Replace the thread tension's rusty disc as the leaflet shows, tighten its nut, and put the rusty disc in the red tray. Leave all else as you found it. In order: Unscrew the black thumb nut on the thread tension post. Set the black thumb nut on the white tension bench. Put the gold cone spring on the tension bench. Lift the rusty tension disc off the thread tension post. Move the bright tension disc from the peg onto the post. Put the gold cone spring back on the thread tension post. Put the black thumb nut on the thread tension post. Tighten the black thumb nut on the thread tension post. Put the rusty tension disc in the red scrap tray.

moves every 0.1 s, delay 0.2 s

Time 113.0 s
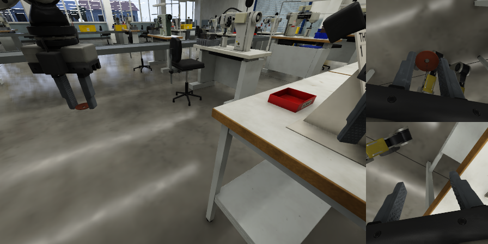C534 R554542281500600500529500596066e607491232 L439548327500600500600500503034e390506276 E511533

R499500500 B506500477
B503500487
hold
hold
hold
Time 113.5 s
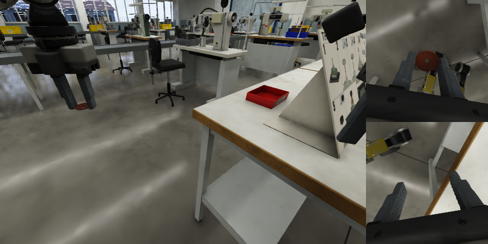C534 R554542281500600500529500596066e607491232 L439548327500600500600500503034e390506276 E511533

R500500501 L500500500
hold
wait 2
B503500494
B510500482
B517500468
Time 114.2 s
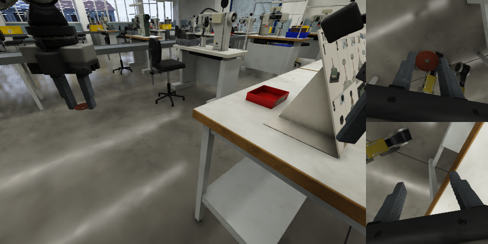C534 R554542281500600500529500596066e607491232 L439548327500600500600500503034e390506276 E511533

B524499456
R501500500 L501500501 B529498446
L502500501 B534498437
B537498431
B539498427
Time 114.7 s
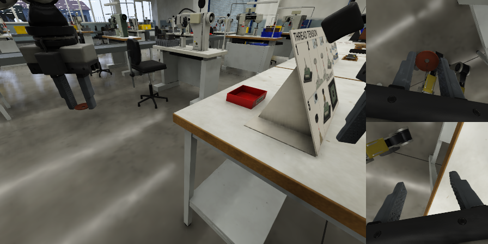C534 R554541281500600500529500596066e607491232 L439548327500600500600500503034e390506276 E511533

B539497427
B538497429
R500500499 B535497434
R500500499 L500500500 B531498441
B526499450
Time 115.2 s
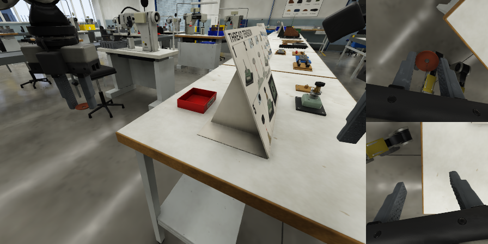C534 R554541281500600500529500596066e608491231 L439548327500600500600500503034e392506280 E511533

B520500461
L499500499 B514500474
R499500500 B507500488
L498499499
hold
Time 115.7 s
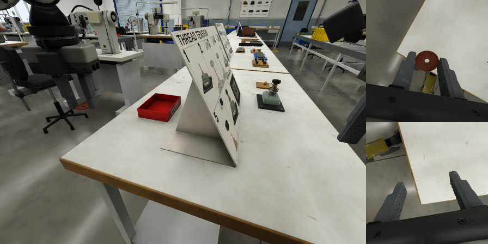C534 R554542281500600500529500596066e607491232 L439548327500600500600500503034e390506276 E511534

hold
hold
L508502509500502500500
L516504519500504500500
L523506528500505500500
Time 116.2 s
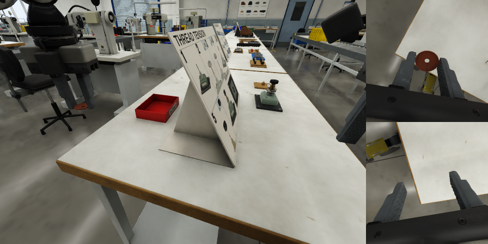C534 R554542281500600500529500596066e607491232 L439548327500600500600500502034e391506277 E511533

L527507533500506500500
L530508535501507500500e535494527
L531508536501507499500e537496526
L530507536501507499500
L530507537501508500500
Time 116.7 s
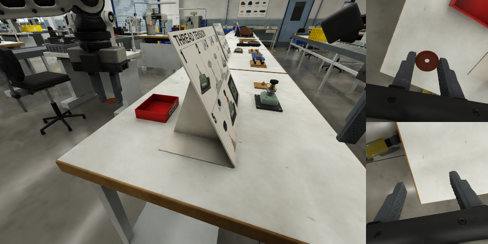C534 R554542281500600500529500596066e607491232 L453551344500600499600500491034e408503291 E511533

L529508536501507500500
L528508534501506500500
L523506528501504500500
L517504520
L508502511
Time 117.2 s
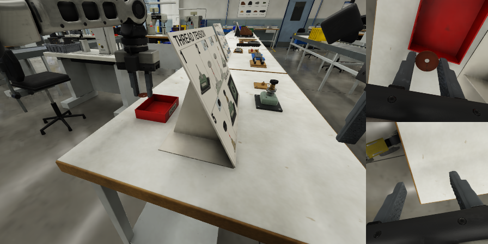C534 R554542281500600500529500596066e607491232 L469556363500600499598500479034e431508304 E511533

L502500504
hold
hold
L500510500e499500500
L501520500
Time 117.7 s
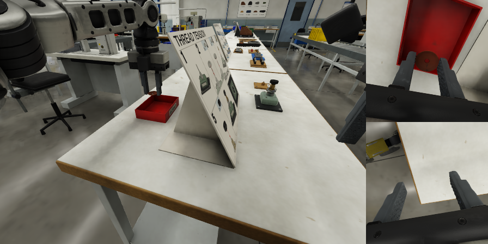C534 R554542281500600500529500596066e607491232 L472556367500600500598500478034e435510305 E511533

L501525500
L501525500
L501524499
L500521499
L500516500
